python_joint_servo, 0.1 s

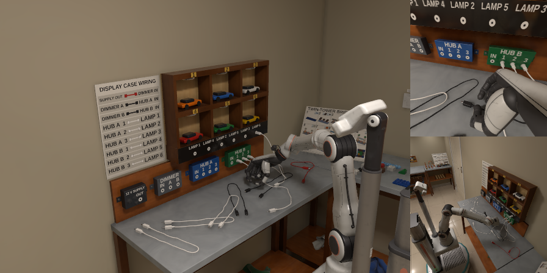R joints 30 12 100 33 62 -58, 639 -120 30, 3 50 -87, 100 -8 -2, 6, tips 24 47 154, 25 87 157, 8 61 105, -14 57 94, -31 56 85. Torso joints 290. Base. Camera -475 1135 835, 72 -62 -31, -66 -75 -4
arm.servo_j([0.529, 0.208, 1.753, 0.585, 1.086, -1.018])
arm.gripper.move(0.006)
arm.move_thumb(0.024, 0.047, 0.154)
arm.move_index(0.025, 0.087, 0.157)
arm.move_middle(0.008, 0.061, 0.105)
arm.move_ring(-0.014, 0.057, 0.094)
arm.move_little(-0.031, 0.056, 0.085)
torso.move(0.290)
base.move(0.000, 0.000, 0.000)

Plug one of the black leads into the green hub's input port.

arm.servo_j([0.506, 0.206, 1.782, 0.610, 1.053, -1.023])
arm.move_thumb(0.024, 0.046, 0.155)
arm.move_index(0.025, 0.087, 0.156)
arm.move_ring(-0.015, 0.057, 0.094)
arm.move_little(-0.030, 0.056, 0.085)
